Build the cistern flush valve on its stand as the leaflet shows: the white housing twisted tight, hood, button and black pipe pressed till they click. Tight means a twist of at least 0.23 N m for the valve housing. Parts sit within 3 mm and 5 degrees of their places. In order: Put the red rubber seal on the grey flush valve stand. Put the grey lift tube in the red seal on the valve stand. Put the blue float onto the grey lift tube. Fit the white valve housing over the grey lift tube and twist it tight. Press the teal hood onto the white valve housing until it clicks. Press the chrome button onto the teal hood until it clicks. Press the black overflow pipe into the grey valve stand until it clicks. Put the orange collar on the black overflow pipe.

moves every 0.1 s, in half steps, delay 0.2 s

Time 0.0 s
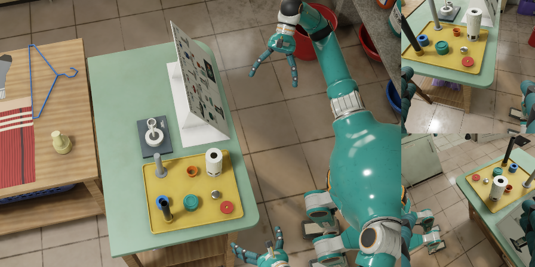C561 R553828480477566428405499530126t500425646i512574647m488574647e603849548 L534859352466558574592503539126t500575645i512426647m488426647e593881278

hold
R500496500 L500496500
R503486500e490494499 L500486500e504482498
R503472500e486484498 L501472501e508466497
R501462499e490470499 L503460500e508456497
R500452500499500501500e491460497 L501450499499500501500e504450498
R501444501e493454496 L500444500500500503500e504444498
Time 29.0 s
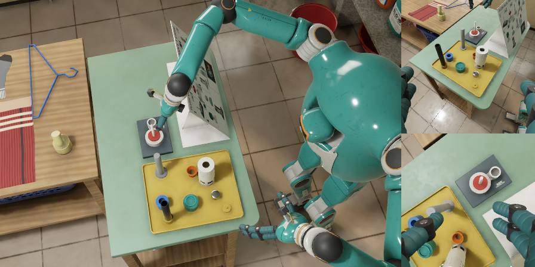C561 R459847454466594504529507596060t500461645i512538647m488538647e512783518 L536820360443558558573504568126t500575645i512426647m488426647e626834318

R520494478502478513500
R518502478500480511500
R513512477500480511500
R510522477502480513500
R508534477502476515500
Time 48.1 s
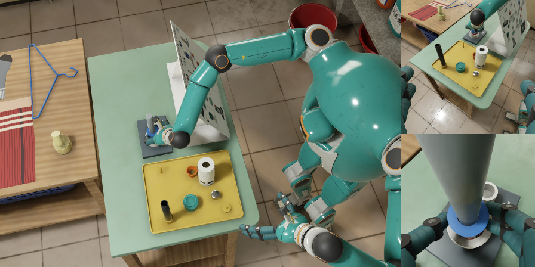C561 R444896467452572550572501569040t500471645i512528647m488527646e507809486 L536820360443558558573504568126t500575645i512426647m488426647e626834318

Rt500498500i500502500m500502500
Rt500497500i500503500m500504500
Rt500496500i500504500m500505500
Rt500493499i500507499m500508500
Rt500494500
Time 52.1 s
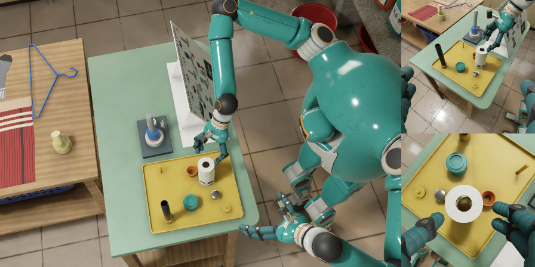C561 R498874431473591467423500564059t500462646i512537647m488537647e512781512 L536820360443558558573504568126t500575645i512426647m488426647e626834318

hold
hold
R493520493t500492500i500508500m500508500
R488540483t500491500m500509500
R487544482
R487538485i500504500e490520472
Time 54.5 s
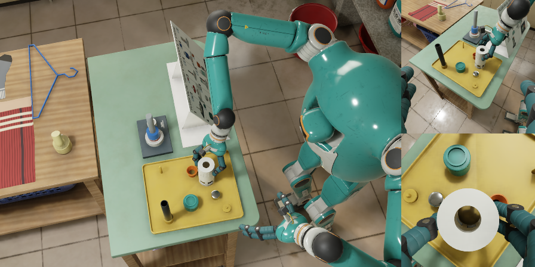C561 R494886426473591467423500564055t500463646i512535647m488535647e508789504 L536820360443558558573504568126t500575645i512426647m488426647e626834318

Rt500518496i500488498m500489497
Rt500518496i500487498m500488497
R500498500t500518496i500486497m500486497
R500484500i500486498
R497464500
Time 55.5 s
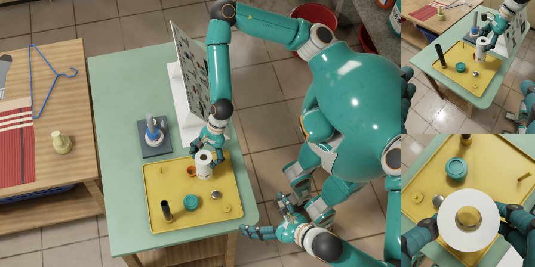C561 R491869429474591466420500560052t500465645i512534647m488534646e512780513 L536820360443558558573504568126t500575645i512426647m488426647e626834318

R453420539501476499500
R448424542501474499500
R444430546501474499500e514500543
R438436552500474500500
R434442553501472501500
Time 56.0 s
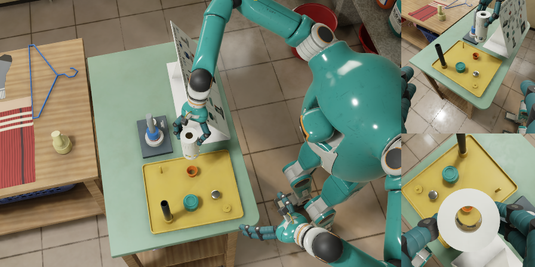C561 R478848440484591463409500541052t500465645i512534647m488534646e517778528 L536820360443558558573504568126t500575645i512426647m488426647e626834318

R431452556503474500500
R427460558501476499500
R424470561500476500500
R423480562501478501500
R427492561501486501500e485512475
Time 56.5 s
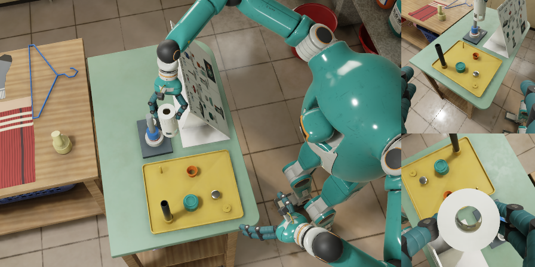C561 R459835456493591460402501518052t500465645i512534647m488534646e516782531 L536820360443558558573504568126t500575645i512426647m488426647e626834318

R433502555501492501500
R448508542501496501500
R466516528
R483506512
hold
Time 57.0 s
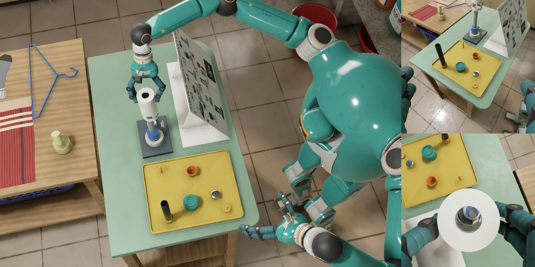C561 R444836469496592460400500510052t500465645i512534647m488534646e512787525 L536820360443558558573503568126t500575645i512426647m488426647e626834318

hold
R500500500
R500504500
R501514499499500501500
R501528499496500502500
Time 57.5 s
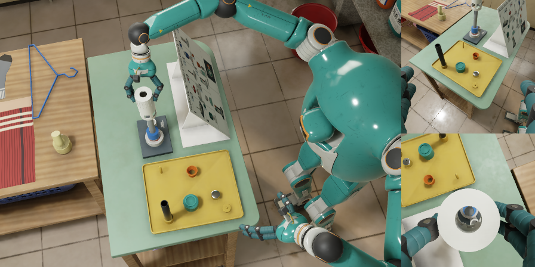C561 R443836469496592460401500510052t500465645i512534647m488534646e512787525 L536820360443558558573504568126t500575645i512426647m488426647e626834318

R500542500
R500556500
R500562500
R500564500
R500564500
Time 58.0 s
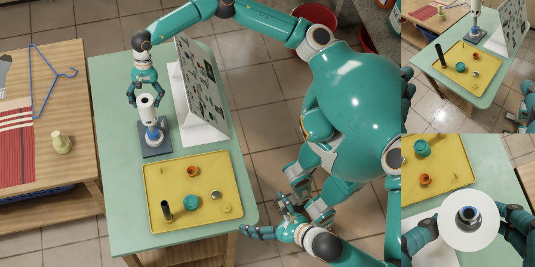C561 R443848469495591459401500510052t500465645i512534647m488534646e512792528 L536820360443558558573504568126t500575645i512426647m488426647e626834318

R500562500
R500550500
R500536500
R500518500
hold
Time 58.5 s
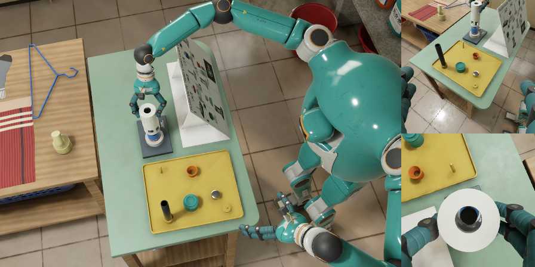C561 R443863469495591459401499510052t500465645i512534647m488534646e510798528 L536820360443558558573504568126t500575645i512426647m488426647e626834318

hold
R501510501e500496500
R503520500499500501500
R501524501
R499522501
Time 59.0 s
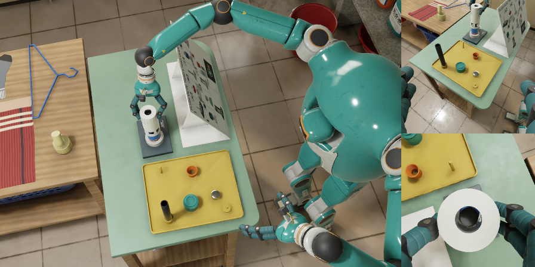C561 R443866468495591458401499510052t500465645i512534647m488534646e510799528 L536820360443558558573503568126t500575645i512426647m488426647e626834318

R500526500
R501528499
R500530500
R500530500
R500526500
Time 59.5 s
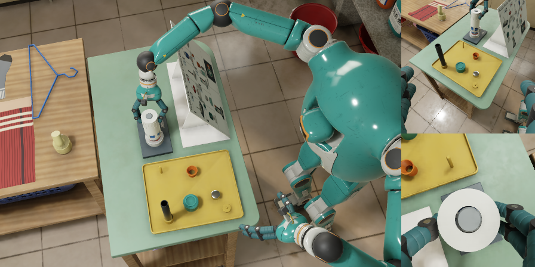C561 R443874469495591458401499510052t500465645i512534647m488534646e509802528 L536820360443558558573504568126t500575645i512426647m488426647e626834318

R500520500500502500500
R500510500500510500500
R503506500500520500500
R503506500500528500500
R503506500500534500500
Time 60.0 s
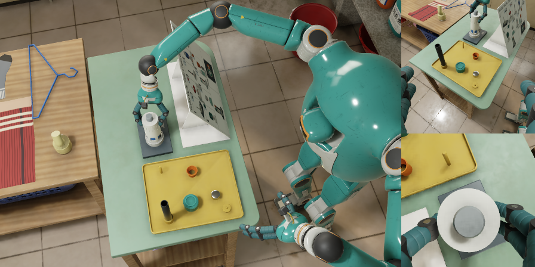C561 R443877469491591458402499518052t500465645i512534647m488534646e510803529 L536820360443558558573504568126t500575645i512426647m488426647e626834318

R503506500500538500500
R504506498501538499500e506472500
R504506498501538499500
R503504497500538500500
R503504500500536500500
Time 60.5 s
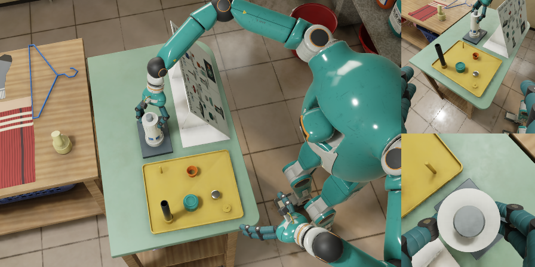C561 R443877468478591464413499550052t500465645i512534647m488534646e512797530 L536820360443558558573504568126t500575645i512426647m488426647e626834318

R503504500500536500500
R503504497501538501500
R503504497501538501500
R503504497501538499500
R503504497501538499500i500485497m500487498e497496486
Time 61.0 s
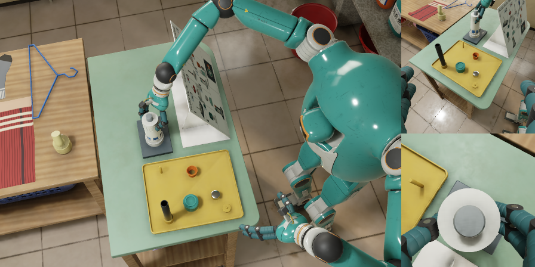C561 R444878468467590473435499576052t500465645i512535647m488534646e512790527 L536820360443558558573504568126t500575645i512426647m488426647e626834318

R503504497500538500500
R503504497500538500500
R503504497500538500500e495498479
R503504497500538500500e494508486
R503504497500538500500
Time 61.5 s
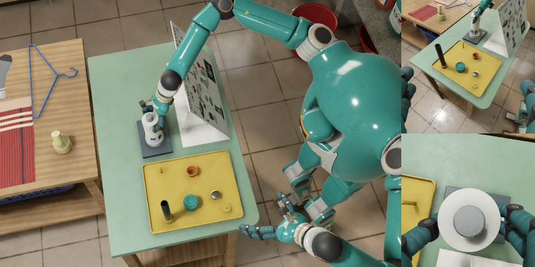C561 R444878468460591486465499594052t500465645i512535647m488534646e511788523 L536820360443558558573504568126t500575645i512426647m488426647e626834318

R503504497500538500500
R503504497503538500500
R503504497503538500500
R503504497500538500500
R503504497500540500500
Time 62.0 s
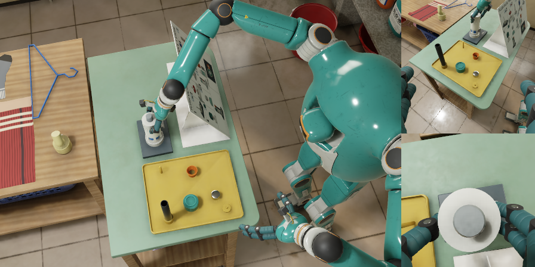C561 R444878467458591501499499600052t500466645i512535647m488534646e510788516 L536820360443558558573504568126t500575645i512426647m488426647e626834318

R503504497500540500500
R503502497500538500500
R503502497500534500500
R503502497500528500500
Rt500515497i500483496
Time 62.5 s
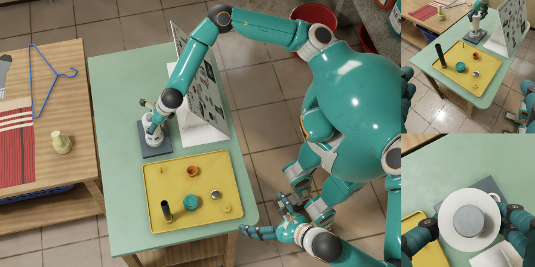C561 R444878467460591514530499595052t500466645i512535647m488534647e509789509 L536820360443558558573504568126t500575645i512426647m488426647e626834318

R499502501500508500500
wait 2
Rt500508499i500491498m500493499
Rt500501500i500500501m500500501
Rt500498500i500502500m500502500
Rt500497500i500503500m500503500
Rt500497500i500503500m500504500
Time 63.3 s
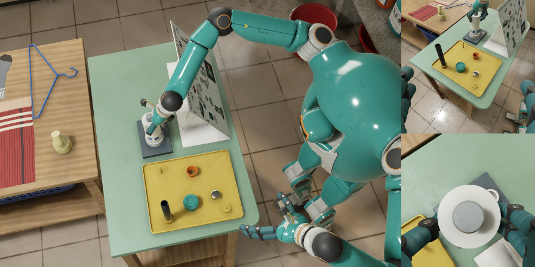C561 R444878467461591516536500593054t500465645i512537647m488535647e509789508 L536819360443558558573504568126t500575645i512426647m488426647e626834318

Rt500492500i500507499m500508499
Rt500490501m500508500
Rt500493501
Rt500497500
Rm500501500
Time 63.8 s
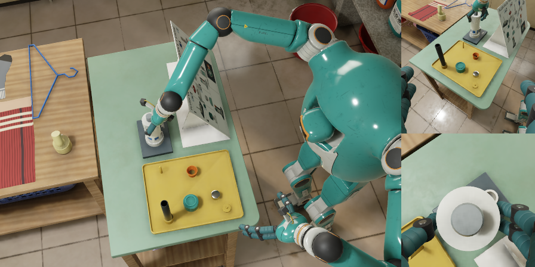C561 R444878467461591516537499593070t500456645i512543647m488543647e508789507 L536820360443558558573504568126t500575645i512426647m488426647e626834318

R504490498
R513472495
R522450488
R532434478
R535428462
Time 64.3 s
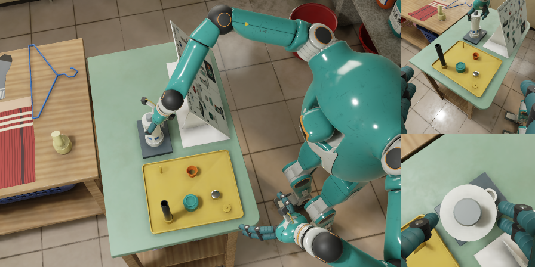C561 R447872466461591516537500593073t500454645i512544646m488545647e510785509 L536820360443558558573504568126t500575645i512426647m488426647e626834318

R538434445e513460471
R536454429500494500500
R531478420500484503500
R524496421499474507500
R520512431499466507500
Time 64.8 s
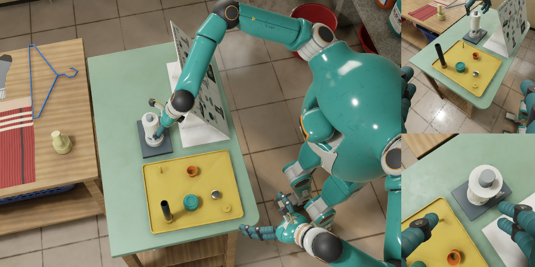C561 R456858450459590514532500595073t500454645i512544646m488545647e513777502 L536820360443558558573504568126t500575645i512426647m488426647e626834318

R519520441497464506500
R521524448496464507500
R521528454496464507500e500504492
R520530458496464507500
R520530461497464509500
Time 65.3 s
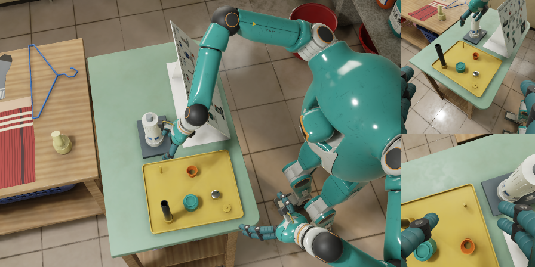C561 R462863433451587497499503600073t500454645i512544646m488545647e512778497 L536820360443558558573504568126t500575645i512426647m488426647e626834318

R521534465497464509500
R521530468496464507500
R523532472496466507500
R525534474496464507500
R527536474496464507500
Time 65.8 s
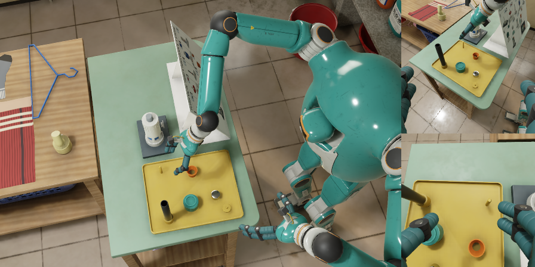C561 R467871423448582478466504594073t500454645i512544646m488545647e511782497 L536820360443558558573504568126t500575645i512426647m488426647e626834318

R527538476496464507500e492522500
R529540478497464509500
R533542476497464509500
R536542476496464507500
R537550477497466506500
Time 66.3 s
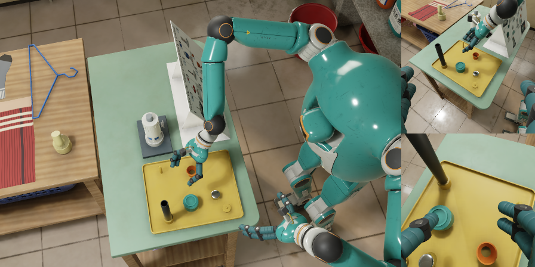C561 R475882416453578458436502577073t500454645i512544646m488545647e508790497 L536820360443558558573504568126t500575645i512426647m488426647e626834318

R540554477497468506500
R535550478497476506500
R526544481497488503500e494542489
R515528487
R505514494
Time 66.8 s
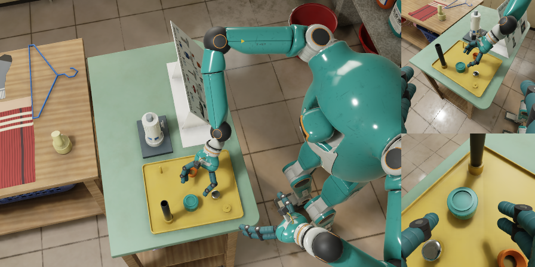C561 R485895409460574446419500559073t500454645i512544646m488545647e506803497 L536820360443558558573504568126t500575645i512426647m488426647e626834318

hold
hold
hold
R491516489500498500500t500501500i500499500m500499500
R484532477
R482536475
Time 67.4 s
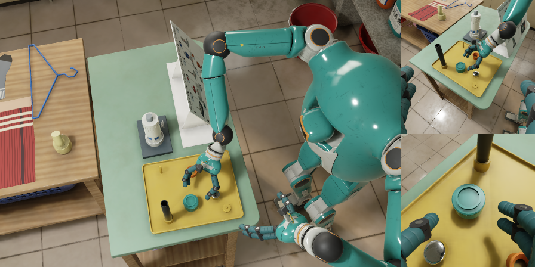C561 R485897408461574446419500559073t500454645i512544646m488545647e505805495 L536820360443558558573504568126t500575645i512426647m488426647e626834318

R484530477
R485526481
R488522483
R494514489
hold
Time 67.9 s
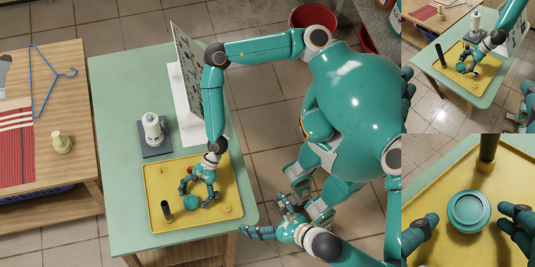C561 R481906402461574446419500558072t500455645i512544646m488544647e506813488 L536820360443558558573504568126t500575645i512426647m488426647e626834318

hold
hold
Rt500505500i500495500m500495500
hold
Rt500505500i500495500m500495500
Rt500505500i500495500m500495500
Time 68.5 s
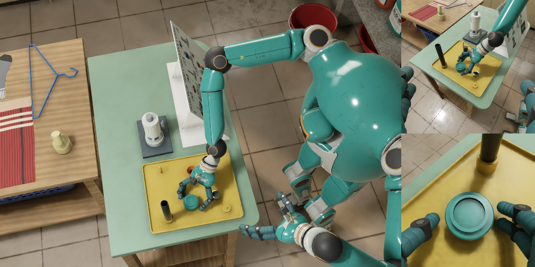C561 R480907401461574446419500558065t500458645i512541646m488541647e506814488 L536820360443558558573504568126t500575645i512426647m488426647e626834318

Rt500505500i500495500m500495500
Rt500505500i500495500m500495500
Rt500505500i500495500m500495500
Rt500505500i500495500m500495500
Rt500505500i500495500m500495500
Rt500500501i500499500m500499500
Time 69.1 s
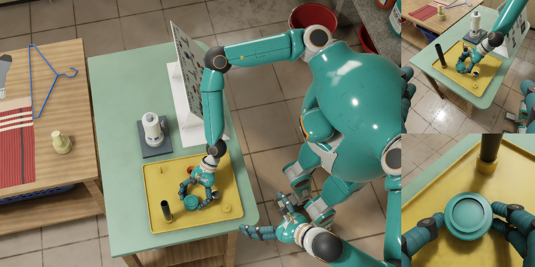C561 R480907401461574446419500558050t500466645i512534647m488533647e506814488 L536820360443558558573504568126t500575645i512426647m488426647e626834318

Rt500506499i500496499m500496499
Rt500512497i500491498m500491498
Rt500517495i500488497m500488497
Rt500516496
R499490501t500516496i500487497m500487497
R497474506i500487498e499482513
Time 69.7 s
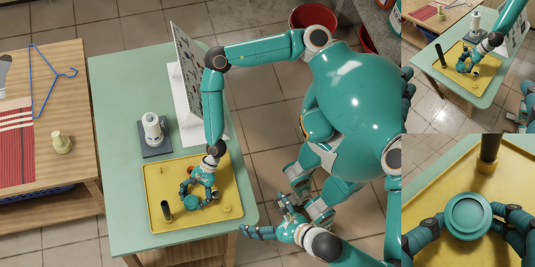C561 R480907401461574446419500558048t500467645i512533646m488532646e506814488 L536820360443558558573504568126t500575645i512426647m488426647e626834318

R491452516500502500500e497466527
R483432530500504500500
R479422543501506499500
R474414552501510499500
R471416555501514499500e514420543
